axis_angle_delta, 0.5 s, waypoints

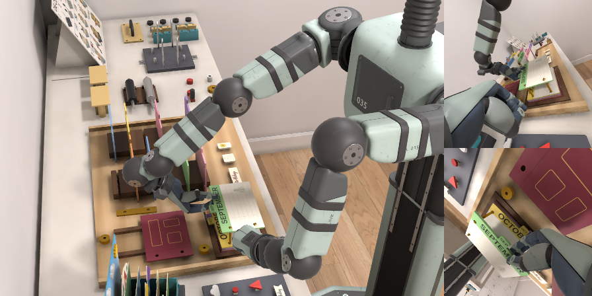R 418 -187 88, -94 35 3, -4 -1 -100, 0, tips 13 33 105, 20 46 105, 7 44 105, -9 36 47. L 423 13 101, -21 -32 -92, -30 92 -25, 0, tips 18 -37 68, 14 -41 105, 5 -36 63, -8 -34 56. Base. Camera 905 812 1087, -36 -71 -60, -89 45 1

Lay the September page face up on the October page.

right position: -0.2 0.2 -2.2; rotation: -0.97 0.19 -0.12 4.3; thumb: 0.1 1.4 -0.5; index: -0.1 -0.5 -0.2; middle: -0.2 -0.9 -0.5; ring: 0.0 0.0 0.0
left position: 0.0 0.0 0.0; thumb: 0.1 0.0 0.0; index: -0.1 0.0 0.0; middle: 0.0 0.0 0.0; ring: 0.0 0.0 -0.1
base: 0.0 0.0 0.0
